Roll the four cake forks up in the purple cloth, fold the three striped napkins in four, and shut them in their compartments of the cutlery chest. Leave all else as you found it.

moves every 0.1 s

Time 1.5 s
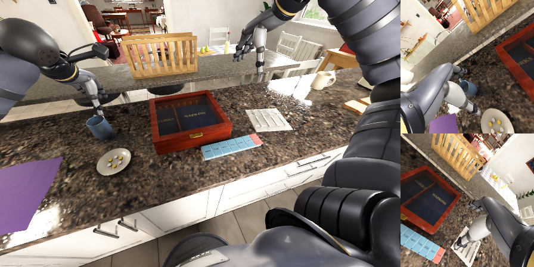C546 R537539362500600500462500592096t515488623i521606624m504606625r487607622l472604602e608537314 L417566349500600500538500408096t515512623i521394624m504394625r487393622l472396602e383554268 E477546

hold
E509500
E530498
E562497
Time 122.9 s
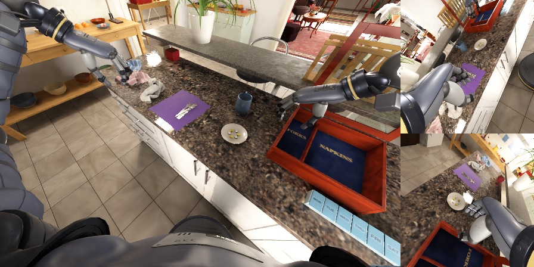C552 R575580326500600500420500560055t515511624i521582625m504582625r487582622l472584609e637553249 L433560351500600500403500475030t515475624i521431625m504431625r488430622l472428609e379558293 E506552

R500475500e500475500 L500475499e500475500
R500475499e500476500 L500475499e500475501
R500478499e500480500 L500478500e501479502
R500484500e500484500 L500485501e500483500
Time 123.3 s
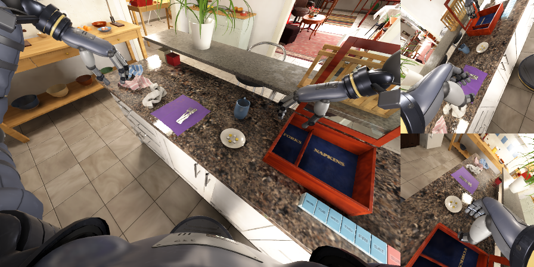C552 R575578326500600500420500560055t515511624i521582625m504582625r487582622l472584609e637551250 L432558351500600500403500475030t515475624i521431625m504431625r488430622l472428609e379557293 E506552

Re500490500 L500493501
hold
hold
hold
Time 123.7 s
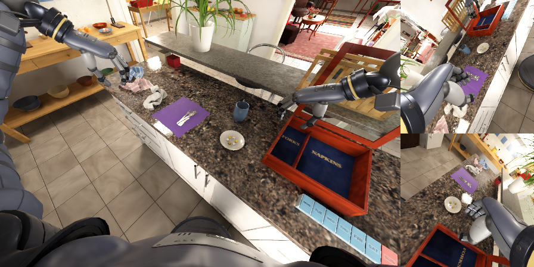C552 R575579326500600500420500560055t515511624i521582625m504582625r487582622l472584609e637552249 L433560351500600500403500475030t515475624i521431625m504431625r488430622l472428609e378558293 E506552

hold
hold
L500499499 B500500505
B500500514
B500500524
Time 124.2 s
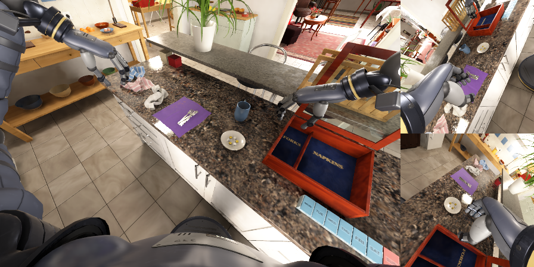C552 R575579326499600500420500560055t515511624i521582625m504582625r487582622l472584609e637552249 L433559351500600500403500475030t515475624i521431625m504431625r488430622l472428609e378557293 E506552

L498500500 B500500534
R498499501 B500500543
B500500551
L499500499 B500500557
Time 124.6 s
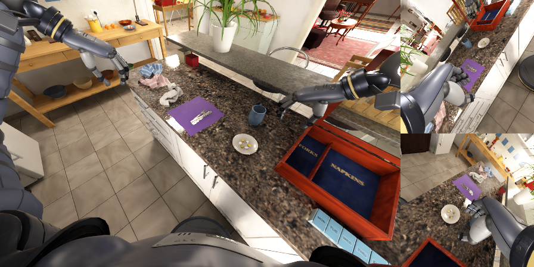C552 R574579326499600500420500560055t515511624i521582625m504582625r487582622l472584609e637552250 L432559351500600500403500475030t515475624i521431625m504431625r488430622l472428609e378557293 E506552

L499500499 B500500564
R499500500 B500500570
B500500575
B500500578
